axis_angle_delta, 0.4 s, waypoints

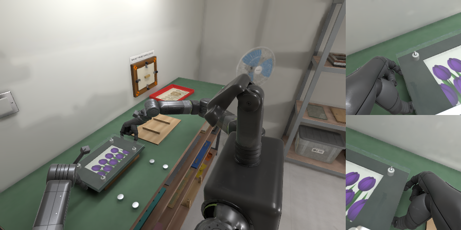R 619 -143 41, -2 37 -93, 100 2 -2, 44, tips 13 6 124, 14 86 125, 7 44 72, -10 40 64, -21 39 58. L 612 169 41, 0 -37 -93, -100 -3 2, 44, tips 12 -6 124, 14 -87 125, 6 -44 72, -10 -40 65, -21 -39 58. Base. Camera 43 441 652, 41 -76 -50, -88 -48 1

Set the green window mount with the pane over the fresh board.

right position: 0.0 -1.2 0.8; rotation: 0.41 0.91 0.09 0.3; gripper: 5.4; thumb: 0.3 -0.6 0.0; index: 0.1 0.8 0.0; middle: 0.0 0.0 0.1; ring: 0.0 0.0 0.0; little: 0.0 0.0 0.1
left position: -0.1 1.1 0.8; rotation: -0.96 0.26 0.10 0.6; gripper: 5.4; thumb: 0.3 0.6 0.0; index: 0.1 -0.7 0.0; middle: 0.0 0.0 0.0; ring: 0.0 0.0 0.1; little: 0.0 0.0 0.0
base: 0.0 0.0 0.0
